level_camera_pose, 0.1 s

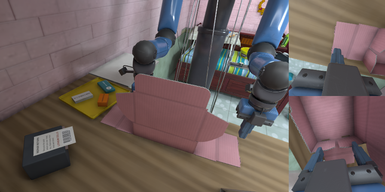R 7 416 504, -2 100 -3, -35 -3 -94, 85. L 357 415 383, -1 100 -1, -94 -1 35, 0. Base. Camera 1300, 3 58 81, 100 -5 0
R502604376498600497465497406085 L589604346499600499406499535000 B500500500

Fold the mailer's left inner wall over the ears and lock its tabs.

R501608376500600500465500406085 L595612341500600500406500535000
